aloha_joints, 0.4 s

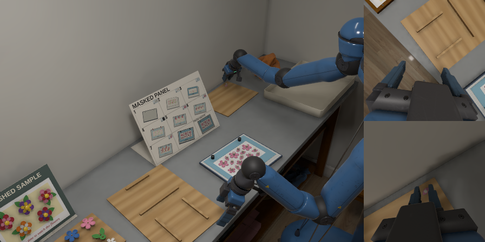R joints 49 49 46 -3 -63 6, 554 -782 57, 31 -44 -84, -82 -58 0, 22. L joints 7 15 121 2 -111 -3, 547 262 123, 42 2 -91, 5 -100 0, 94. Torso joints 599. Base. Camera 536 1093 1107, 13 -80 -59, -99 -12 -4
[0.116, 0.260, 2.118, 0.036, -1.944, -0.048, 1.00, 0.858, 0.863, 0.795, -0.059, -1.094, 0.109, 0.24, 0.599, 0.000, 0.000, 0.000]

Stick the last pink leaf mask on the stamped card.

[0.116, 0.260, 2.118, 0.037, -1.943, -0.048, 1.00, 0.855, 0.879, 0.676, -0.070, -0.992, 0.130, 0.24, 0.599, 0.000, 0.000, 0.000]
